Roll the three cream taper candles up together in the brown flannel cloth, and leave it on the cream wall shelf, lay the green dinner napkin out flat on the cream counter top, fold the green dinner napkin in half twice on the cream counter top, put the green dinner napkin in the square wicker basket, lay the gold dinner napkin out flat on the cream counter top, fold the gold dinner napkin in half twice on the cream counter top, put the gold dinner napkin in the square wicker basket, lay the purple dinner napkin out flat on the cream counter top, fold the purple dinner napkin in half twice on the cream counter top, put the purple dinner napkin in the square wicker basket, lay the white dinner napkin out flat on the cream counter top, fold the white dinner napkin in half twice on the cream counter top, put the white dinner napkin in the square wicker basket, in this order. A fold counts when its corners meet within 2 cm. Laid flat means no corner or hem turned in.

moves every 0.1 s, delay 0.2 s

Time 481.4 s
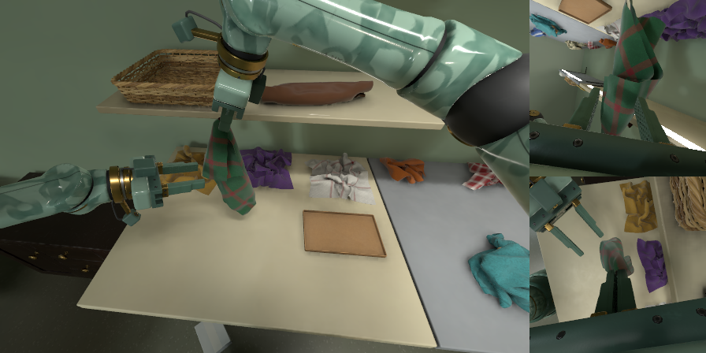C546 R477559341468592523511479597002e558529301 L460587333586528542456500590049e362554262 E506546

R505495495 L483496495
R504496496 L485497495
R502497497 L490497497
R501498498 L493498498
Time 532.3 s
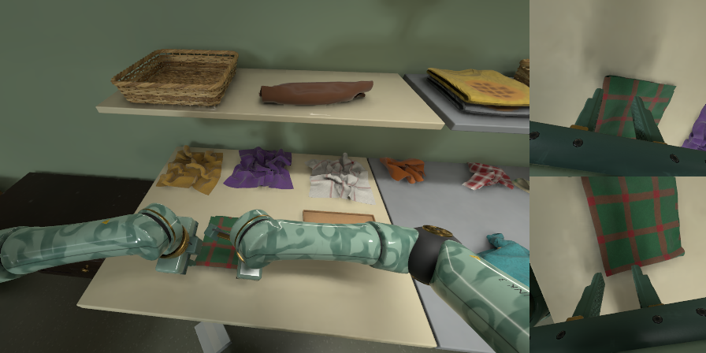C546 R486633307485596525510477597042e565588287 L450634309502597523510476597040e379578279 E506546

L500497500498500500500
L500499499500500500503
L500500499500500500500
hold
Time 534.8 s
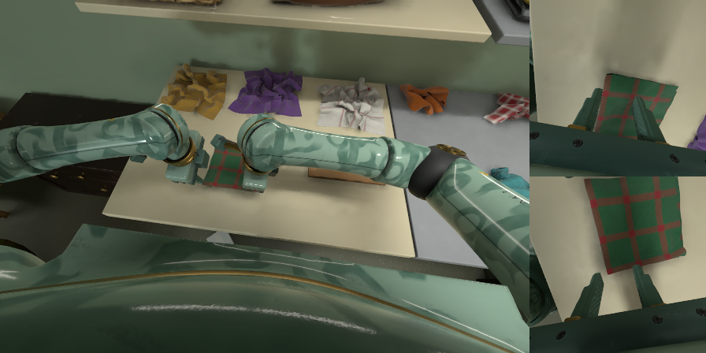C561 R488626310485597520514482597042e567581289 L453627314503598517514483598043e381572288 E508561

hold
hold
hold
hold
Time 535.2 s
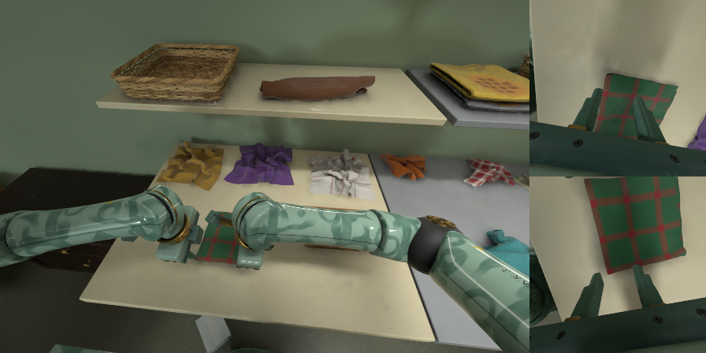C547 R486631307484597519511482598042e565586288 L450632309502598517511483598043e380576282 E506546

hold
hold
R500503499498500502500 L500503500498500500500
R500507500496500504500 L501507500496500501500
R500512501495500506500 L501512500495500501500
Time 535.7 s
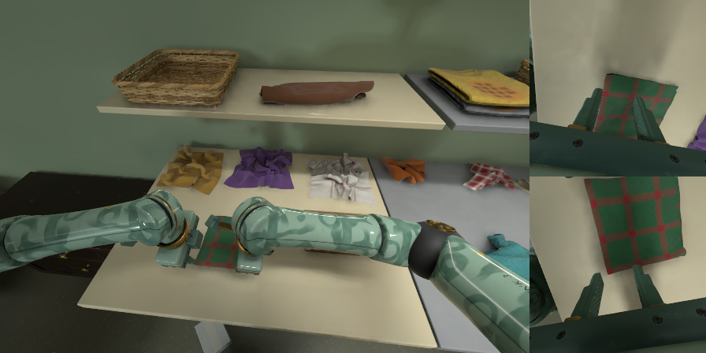C546 R486631307484597519511483598042e565586288 L450632309502599517511483598043e380576282 E506546

R500515501494499507500 L502516500494500501497
R499518500494499507500 L501519499493500500500
R499519501494500507500 L501519500493500500500
R499518500495500507500 L501518500494500500500
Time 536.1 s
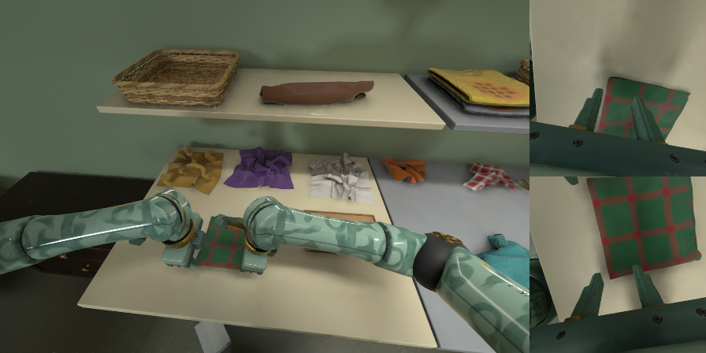C546 R485637307475596511511492599042e568590285 L451638309500600508511492599040e382578283 E506546

R499516500496500506500 L501516500496500501500
R500514499 L501514499
R500512499499500501500 L500512499499500500500
R500509500 L499509499
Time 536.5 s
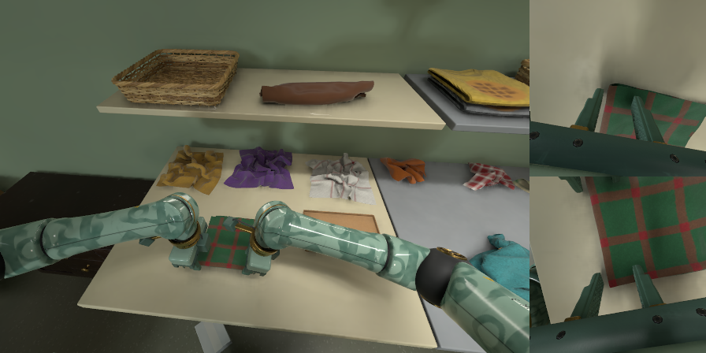C546 R485645308466594504511500599042e570595280 L451646309500600500511500599040e385582283 E506546

R500506500 L500506500
R500503499 L501503500
R500501500500500500492 L500502500500500500495
R500501501 L500502501
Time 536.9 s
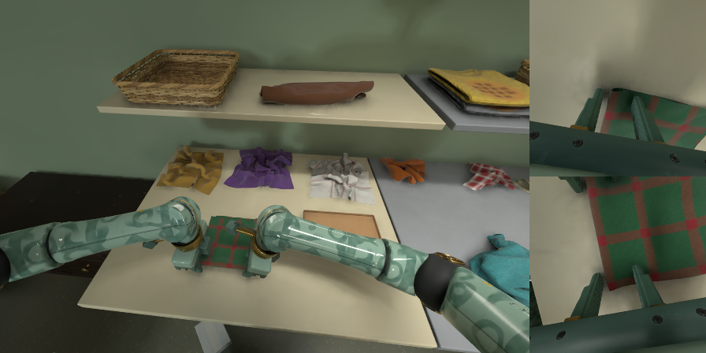C546 R485648308466594504511500599042e570597278 L451649309500600500511500599040e385583283 E506546

R500501502500500500490 L500502502500500500494
R501501503 L500502502
R501501504500500500497 L500502502499500500490
R501501504 L500502504
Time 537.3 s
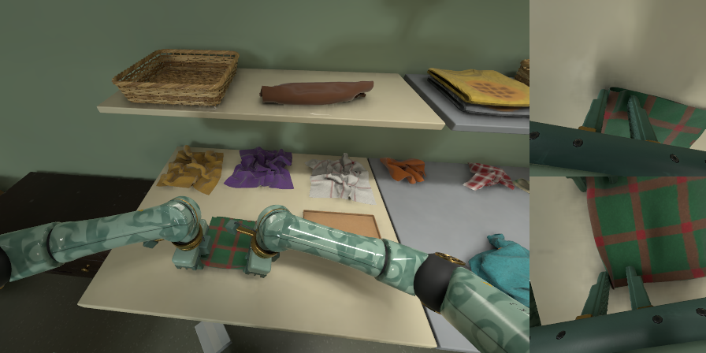C546 R485648308466594504511500599025e570597278 L451649310500600501511499599029e385583283 E506546

R500501504500500500492 L500502504500500500497
R500501504 L500502503
R501501504500500500495 L500502503500500500493
R501501504 L500502504
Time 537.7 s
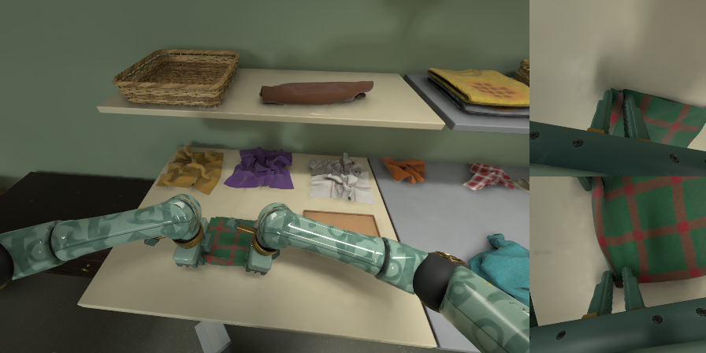C546 R485648310466594504511500599015e570596279 L451649312500600501511499599017e386583283 E506546

R501501504500500499496 L500502504499500501496
R501501504 L500502504
R501501504 L499502504
R501501504 L499502504
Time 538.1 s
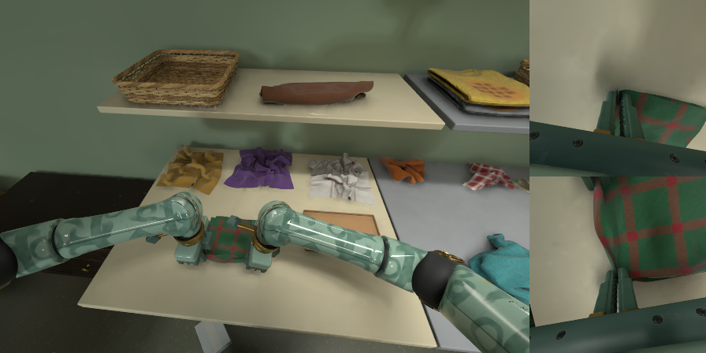C546 R485648311466594504510500599005e570596279 L452649313500600500511500599008e387584284 E506546

R501501504
hold
hold
hold
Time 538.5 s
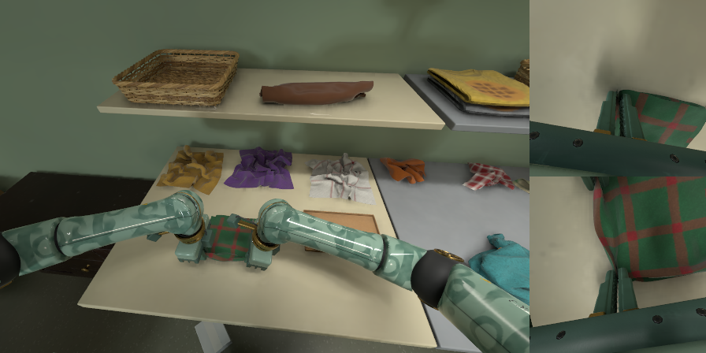C546 R485648312466594504510500599005e569596280 L452649314500600500511500599008e387583285 E506546

R501498501 L499499502501500500500
R501495502501500500500 L499496503
R501489504502500500500 L500490504502500500500
R501485504 L500485504
R501483504502500499500 L500482504502500500500
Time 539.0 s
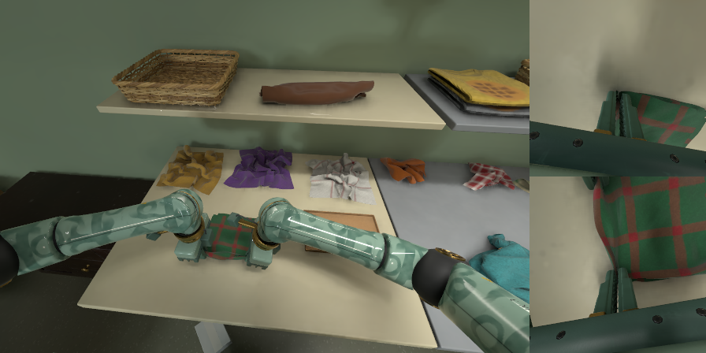C546 R486647312466594504510499599004e570595280 L452648314500600501511499599007e387583284 E506546

R501482505 L500481506502500500500
R501481506502500500500 L500481507502500500500
R501481508503500500500 L501480509503500500500
R501479511503500500500 L501479511503500500500
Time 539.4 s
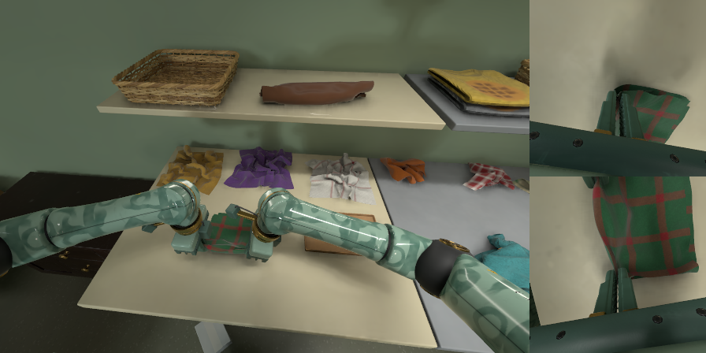C546 R486639315466594507510496599004e570592282 L452641317500600504511496599007e386580286 E506546

R501477514503500499500 L501478513503500500500
R501476515503500499500 L501476514503500500500
R502476515504500500500 L502475514504500499500
R502475513504500500500 L502475514504500499500
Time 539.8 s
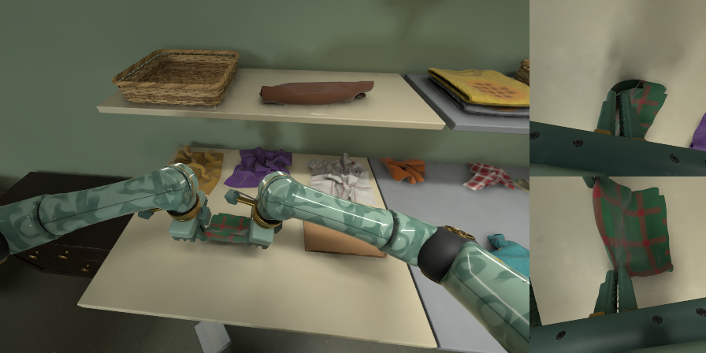C546 R486630320467594511510492599004e571587286 L452631322501600508511492599007e386576289 E506546

R501474512504500500500 L501474512504500500500
R501472511504500499500 L500472511504500500500
R501470509504500499500 L501470509504500500500
R501467509504500500500 L501467508504500500500
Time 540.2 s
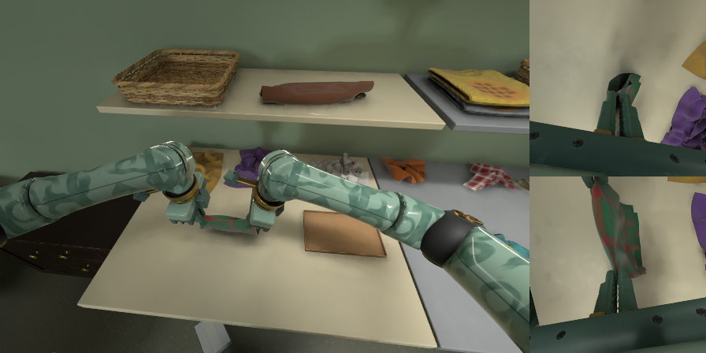C546 R487619326467593517510486598004e571581290 L453620328502599514511485598007e386571292 E506546

R501466509505500500500 L501465508504500500500
R501467508505500499500 L501466508504500500500
R500470506504500499500e498484506 L500470507504500500500
R501478505503500500500 L500478505504500499500
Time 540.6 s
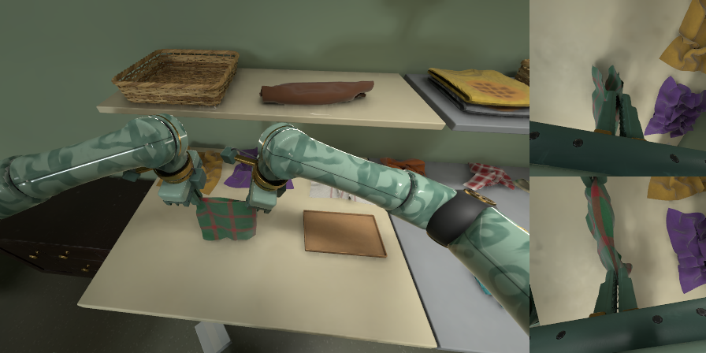C546 R488605330468592523510479597004e571573294 L453606332502598521511479597007e386564295 E506546

R501485503503500500500 L500485503503500499500
R500492501 L500492501502500500500
R500497500
hold
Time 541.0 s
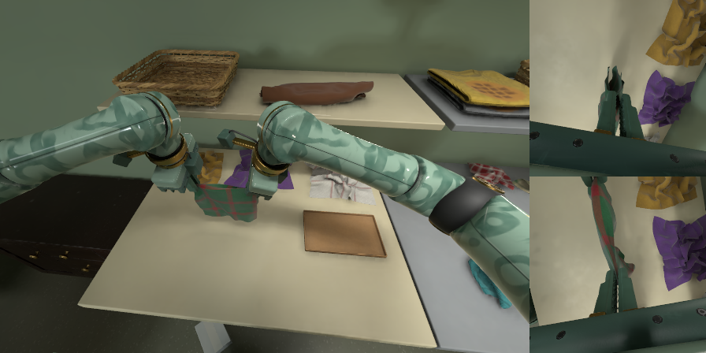C546 R488596332468591528510474596004e571567296 L454597334503597526511474596007e386559296 E506546

hold
hold
hold
hold
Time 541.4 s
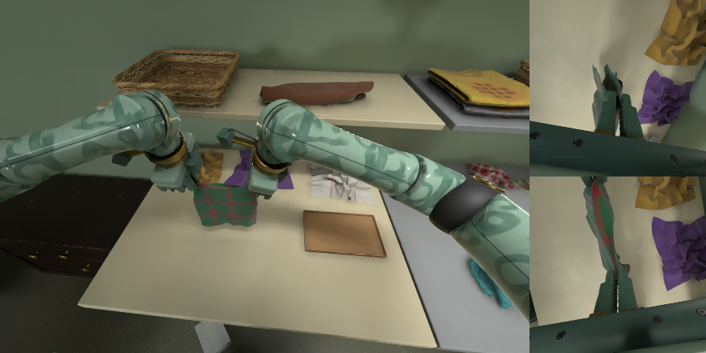C546 R488596332468591528510474596004e571567296 L453597334503597526511474596007e386558296 E506546

hold
hold
hold
hold
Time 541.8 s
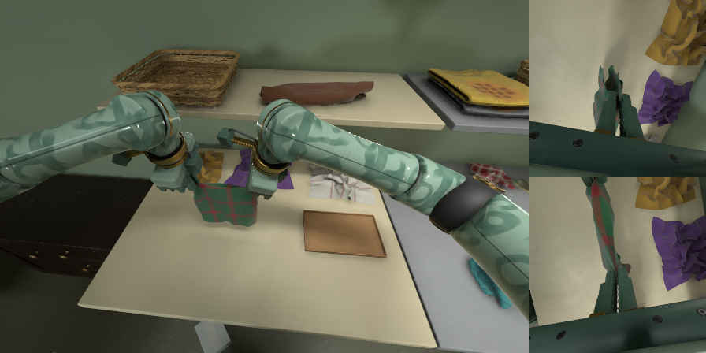C546 R488596332468591528510474596004e571567296 L454597334503597526511474596007e386558296 E506546

hold
R500496501502500500500 L500496501502500500500
R500492502504500500500 L501492502503500500500
R501486502505500499500 L500486502505500500500
